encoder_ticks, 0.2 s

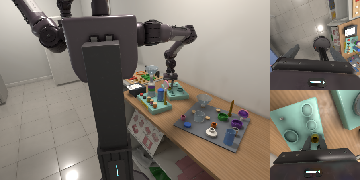R joints 79 61 -117 72 -53 6 -66, 462 -467 64, 0 0 -100, 17 98 0, 26. L joints -29 146 44 94 -84 46 133, 483 252 507, 0 0 -100, 0 -100 0, 110. Torso joints 896. Base. Camera -729 -56 662, 89 -9 -44, -12 -99 -5
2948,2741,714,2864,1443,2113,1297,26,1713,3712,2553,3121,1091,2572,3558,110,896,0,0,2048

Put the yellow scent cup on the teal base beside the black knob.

2945,2740,713,2860,1446,2115,1296,42,1713,3713,2553,3120,1090,2573,3558,110,896,0,0,2048
